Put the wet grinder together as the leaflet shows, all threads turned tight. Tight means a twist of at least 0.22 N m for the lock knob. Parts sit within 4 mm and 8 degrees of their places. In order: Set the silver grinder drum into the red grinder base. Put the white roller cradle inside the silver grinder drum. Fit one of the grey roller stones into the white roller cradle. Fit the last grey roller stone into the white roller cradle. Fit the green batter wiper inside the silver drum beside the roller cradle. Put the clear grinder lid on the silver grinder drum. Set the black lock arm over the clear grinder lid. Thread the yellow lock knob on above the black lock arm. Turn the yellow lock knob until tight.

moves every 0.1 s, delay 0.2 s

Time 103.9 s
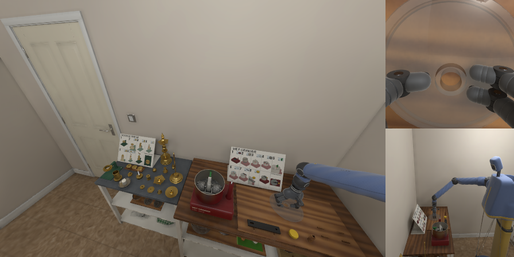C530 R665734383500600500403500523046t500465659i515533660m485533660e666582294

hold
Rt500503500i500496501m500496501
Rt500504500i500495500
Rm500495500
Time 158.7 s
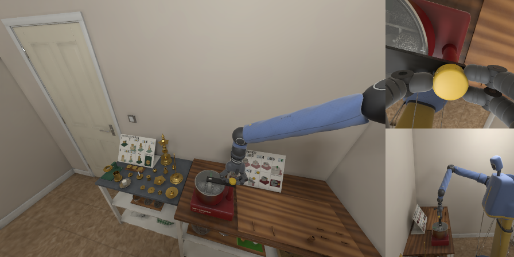C530 R561676386500600500599500485034t500470658i515526660m485527660e627527326

R498499499501552499500
R498499499501552499500e509520498
R498499499500551499500
R497499499500551499500
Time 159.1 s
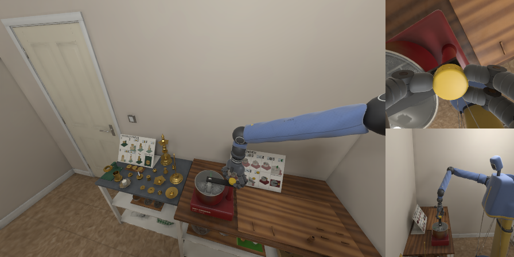C530 R561676386500600500562500422034t500470658i515526660m485527660e632535325

R497499499500552499500e508520498
R497499499500552499500
R497499499500552499500
R497499499500552499500e506517498
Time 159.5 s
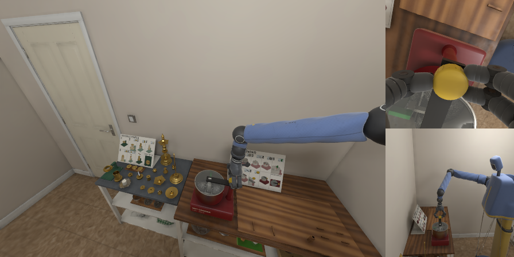C530 R561676386500600500492500400034t500470658i515526660m485527660e635542324

R496499499500551499500
R496499500500551499500
R496499500500552499500
R497499500500552499500e505516498
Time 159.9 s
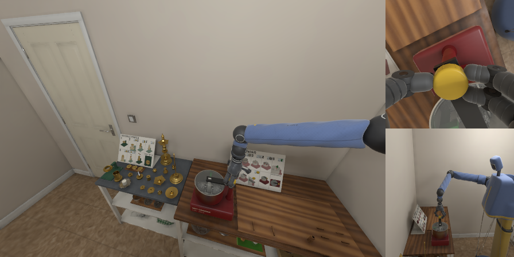C530 R561676386500600499427500432034t500470659i515526660m485527660e638549323

R497499500500552499500
R496499500500551499500
R496499501500551499500
R497499501501551499500e502514499
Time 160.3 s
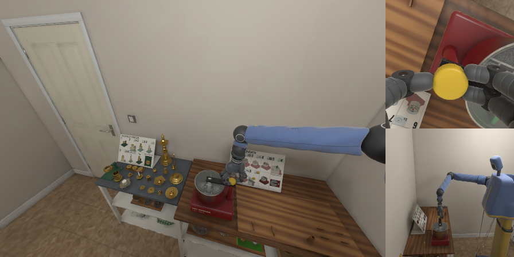C530 R561676386499600499400499491034t500470659i515526660m485527660e640556322

R497499501501551499500
R497499501500550499500
R497499501500549500500e502515498
R497499501500549500500
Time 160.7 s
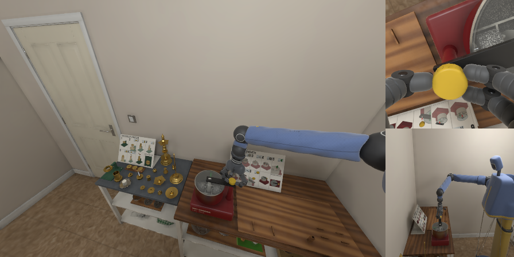C530 R561676386500600500426500568034t500470659i515525660m485526660e641562321

R497499500500549499500e500512499
R497499500500545499500
R497499500500528500500
R498499500500510500500
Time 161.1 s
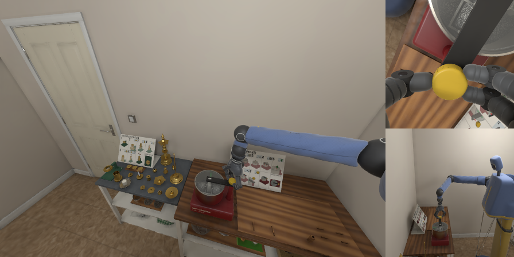C530 R561676386499600500488500599034t500470659i515525660m485526660e642568320

hold
hold
R497499500500499500500t500509496i500494497m500493497e499494502
R497499500500497500500t500503499i500498499m500498499e497488504
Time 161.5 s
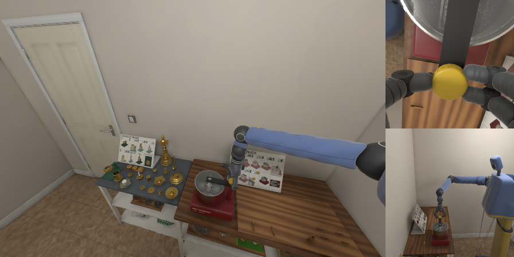C530 R561677386500600500513500599034t500470659i515525660m485526660e642570320

R498499500500493500500t500499500i500501500m500501500e497485504
R498499500500487500500t500498500i500502500m500502500e498494502
R498499500500472500500t500497500i500504500m500503500
R499499500500458501500t500497500i500504500m500504500
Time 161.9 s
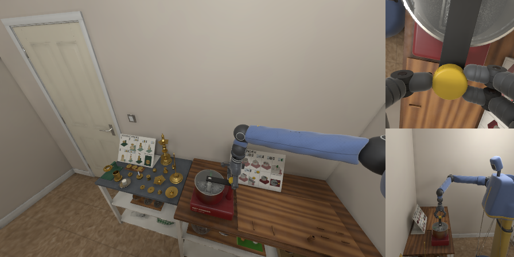C530 R561675386500600500511500599035t500469659i515526660m485527660e642564321

R499499499500450501500t500497500
R499498499500449500500e497486503
R499498499500449500500i500502500m500501500
R498498499500449500500t500502500m500501500
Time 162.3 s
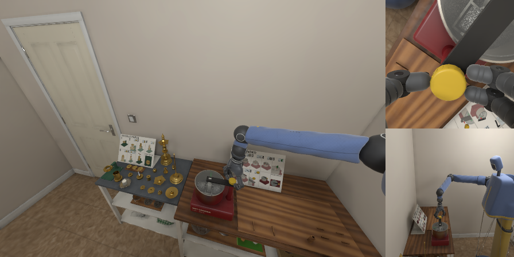C530 R561676386499600500466499594043t500465659i515530660m485530660e642563321

R498499499500449501500e497487502
R499499499500449500500
R499499500500449500500
R499499499500449500500t500501499e495487503
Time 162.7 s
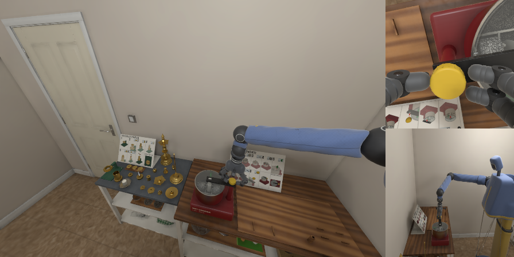C530 R561676386499600500408499538044t500465659i515532660m485532660e640557322

R498498500500449501500
R499498499499449500500e494483503
R499499499500449500500
R498498499500449500500
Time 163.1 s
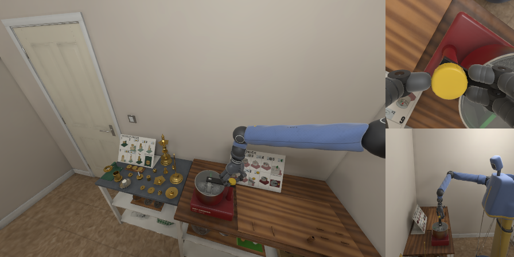C530 R561677386500600500406500466044t500466659i515532660m485532660e638550323

R498498499500449501500e491484504
R499498499500449501500
R499498499500449501500
R499499499500449500500e490485504
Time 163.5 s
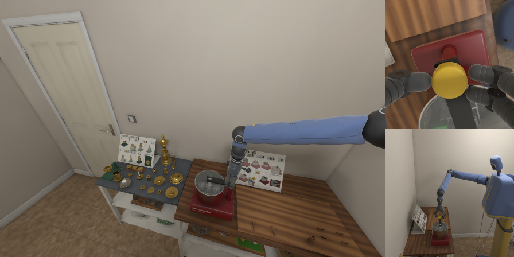C530 R561676386500600500453500412043t500466658i515532660m485532660e635543325

R499499500500449500500
R499498500500449500500
R499498499500448501500e490482502
R499499499500447501500
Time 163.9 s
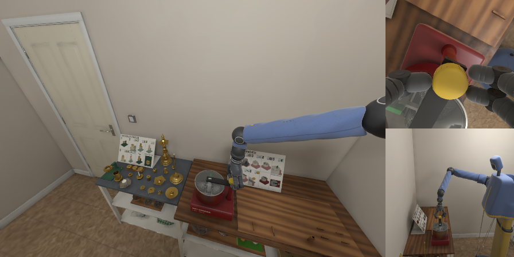C530 R561676386501600500525500403043t500466658i515532660m485532660e631535326

R499498499500447500500
R499498499500447500500e485482504
R499498499500446501500
R498499499500446501500
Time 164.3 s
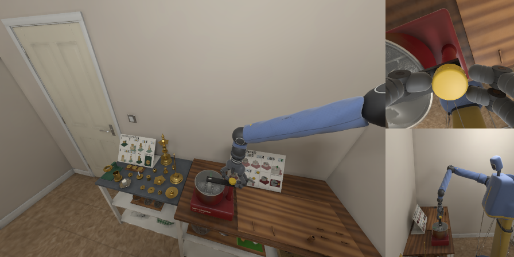C530 R561676386501600500585500447043t500466658i515532660m485532660e626527327

R499499499500447500500
R499498500500448500500e481482504
R499498500500464500500
R499498499500485500500
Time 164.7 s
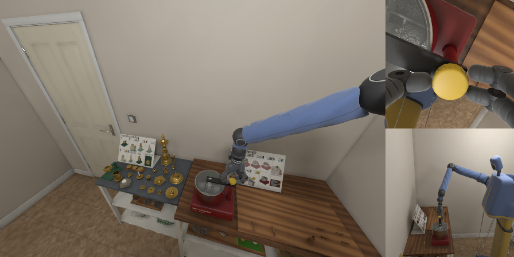C530 R561676386500600501598500522043t500466658i515532660m485532660e620519328

hold
hold
R499499499500500500500
hold
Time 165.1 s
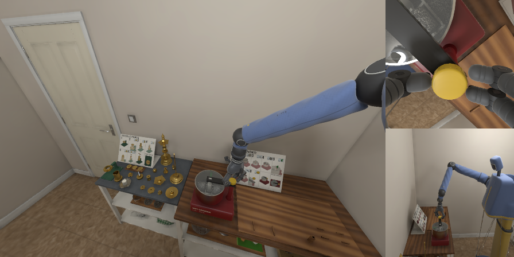C530 R561676386500600501585499552043t500466658i515532660m485532660e617514328

Rt500501501i500495500m500495500
R498499499500501500500e506509500
R498499499500503500500t500501500i500495500m500495500e509512500
R499499499500505500500i500495500m500495500
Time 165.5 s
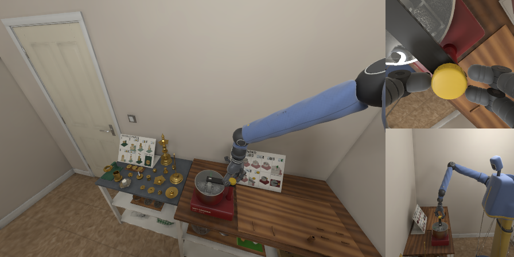C530 R561676386500600501585499552041t500466659i515530660m485530660e617514328

R499499500500510500500i500499500m500499500
R498499500500519500500t500506498i500497498m500497498
R498499499500529500500t500512495i500493496m500493496
R498499499500540499500t500517493i500488494m500487494
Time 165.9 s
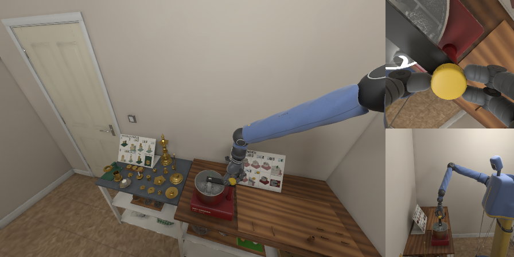C530 R561676386500600501591500542037t500467659i515526660m485527660e619518328

R498498499500548499500i500488495
R498498499500551499500t500516494i500487495m500487495e513520498
R498498499500552499500
R498498499500552499500
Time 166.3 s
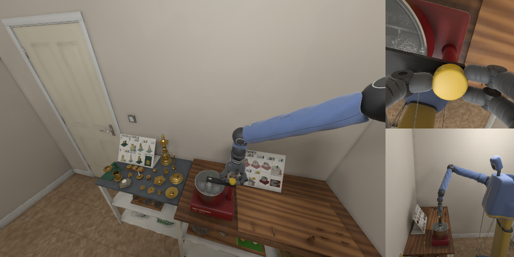C530 R561676386500600500599500483034t500470658i515526660m485526659e625524327

R498499499501552500500i500486494e512521498
R498499499501552500500
R498499499500552499500
R498499499500552499500
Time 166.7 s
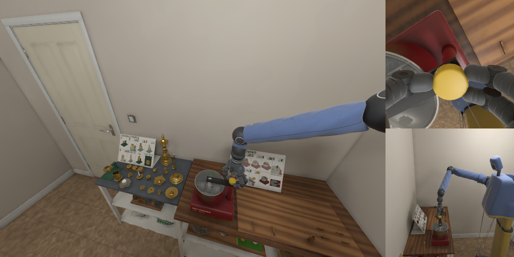C530 R561676386500600500568500427034t500470658i515527660m485527660e630532326

R497499499500551500500e508520498
R497499499500551500500
R497499499500552499500
R497498500500552499500
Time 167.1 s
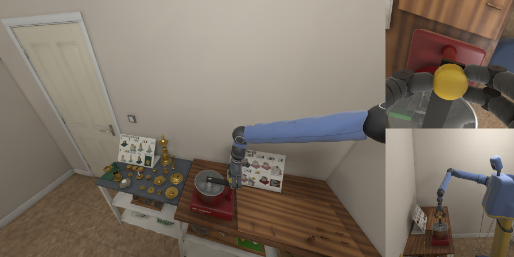C530 R561676386500600499491499400034t500470658i515526660m485526660e634540325

R497498500500552499500e506518498
R497499500501552499500
R497499500501551499500
R497498500500551499500e505517498
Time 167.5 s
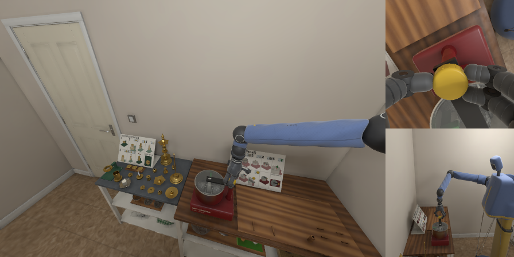C530 R561676386500600499425499434034t500470658i515526660m485526660e637547324

R497499500500552499500
R497499500500552499500
R497498500500552499500e504516498
R497498501500552499500
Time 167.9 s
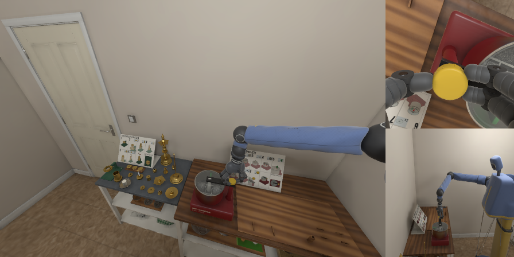C530 R561677386499600499400499502034t500470658i515526660m485526660e639555323

R497499501500552499500
R497499501500551499500
R497499500500550499500e501512499
R497499500500550499500
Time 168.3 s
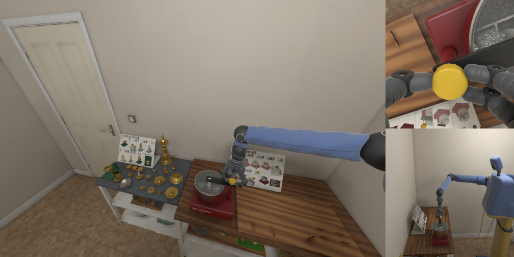C530 R561676386499600500428499570034t500470659i515526660m485526660e641561321

R497499500500550499500
R497498500500549499500e499513500
R498498500500534499500
R498499500500515499500
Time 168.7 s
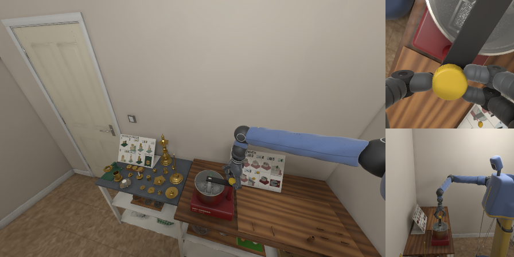C530 R561677386499600500483499598034t500470659i515526660m485526660e643567320

hold
hold
Rt500510496i500492496m500491497
R498498500t500502500i500498500m500498500e497494503
Rt500499500i500501500m500501500e497492503
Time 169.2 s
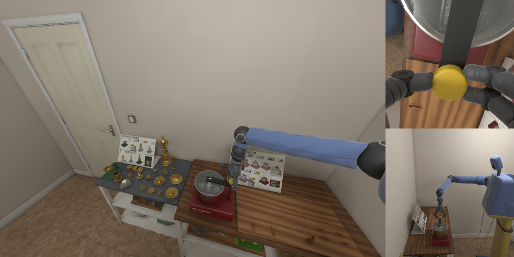C530 R561677386499600501511499599034t500470659i515526660m485527660e643569320

Rt500498500i500503500m500502500
Rt500497500i500504500m500503500
Rt500495501i500508500m500506500
Rt500491508i500512508m500512509
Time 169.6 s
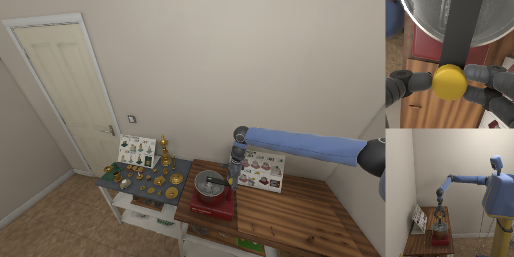C530 R561677386500600501512499599038t500467659i515527660m485528661e642567321

Rt500493508m500510508
Ri500507507
Rt500499502
Rt500498502m500500501
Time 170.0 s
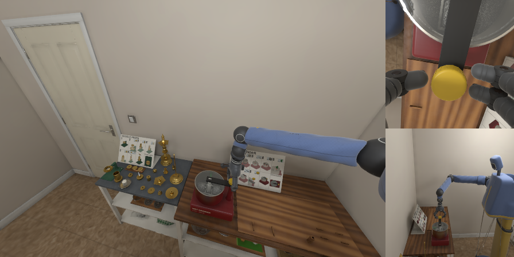C530 R561677386500600501513499599057t500459666i515538667m485539667e642567321

Rt500499501
Rt500501499
Rt500501499
hold
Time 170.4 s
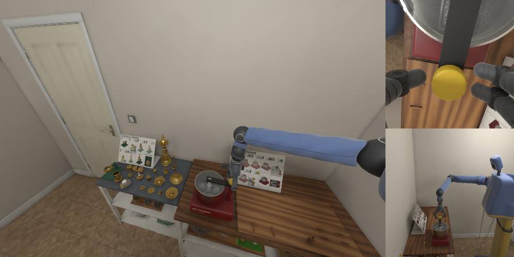C530 R561677386500600501513499599061t500457669i515541669m485541669e642567321

R499498499e500494500
Re498488503
Re498487502
R498495499e498486502
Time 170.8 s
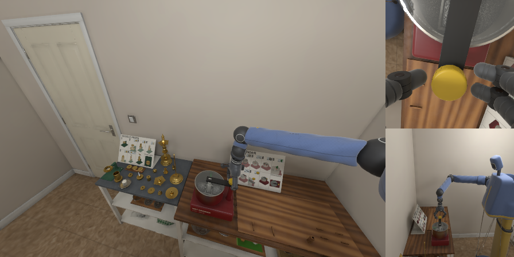C530 R561678386499600501513500599060t500458668i515541669m485541669e642566321

R499484500
R500478498e497465501
R502467495e496446499
R505460488e502444492
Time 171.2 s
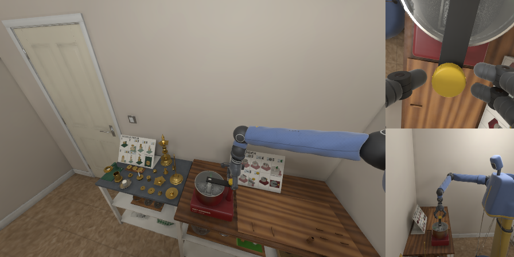C530 R561676386500600501513499599060t500458668i515541669m485541669e641560321

R511462477e513462483
R517467469499501500500e524476475
R520473464e529484471
R519477465e522474473
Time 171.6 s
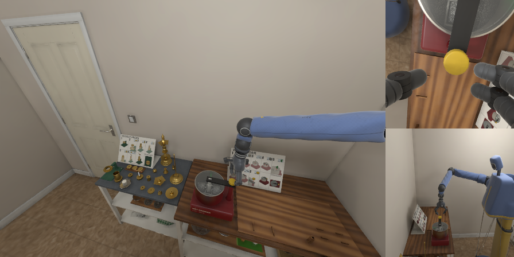C530 R564661381500600501512499599060t500458668i515541669m485541669e643538318

R516481470e516471476
R510486478e512481482
R504493488
hold
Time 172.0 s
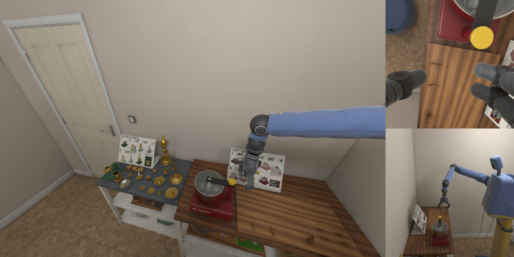C530 R571652370500600501513499599060t500458668i515541669m485541669e652528307

R499499500
hold
hold
hold
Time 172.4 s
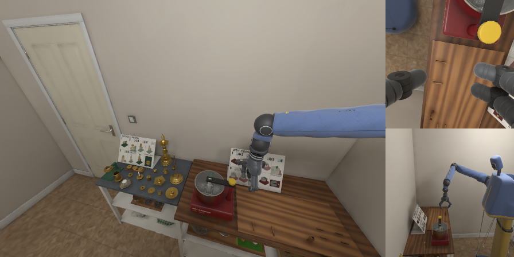C530 R573650365500600500513500599060t500458668i515541669m485541669e654526305

hold
hold
hold
hold
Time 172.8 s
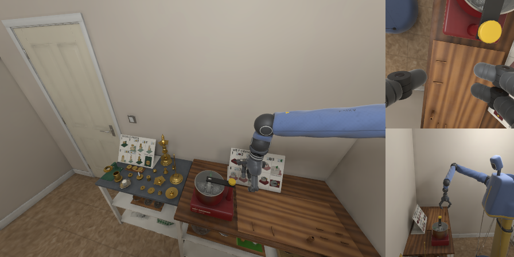C530 R573650365500600500513500599060t500458668i515541669m485541669e654526305

hold
hold
hold
hold
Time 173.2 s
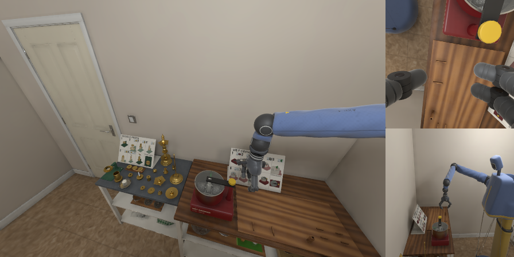C530 R573650365500600500513500599060t500458668i515541669m485541669e654526305

hold
hold
hold
hold
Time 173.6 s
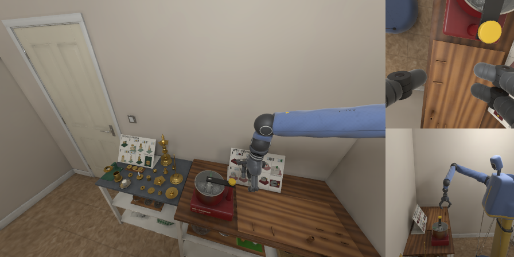C530 R573650365500600500513500599060t500458668i515541669m485541669e654526305

done
